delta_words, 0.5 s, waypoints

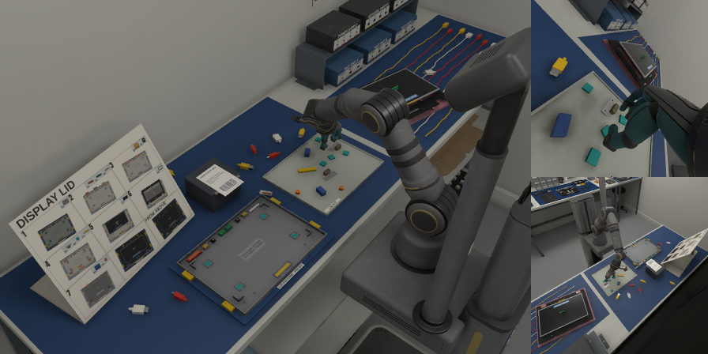R 200 1122 1351, 0 100 0, 67 0 74, 18, tips 14 18 91, 14 61 92, 5 36 62. Base. Camera 1169, 0 68 73, 100 0 0

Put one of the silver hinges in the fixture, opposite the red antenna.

R right 36 down 10 away 26 cw 1 close 1t500500500i500500500m500500500 B500500500
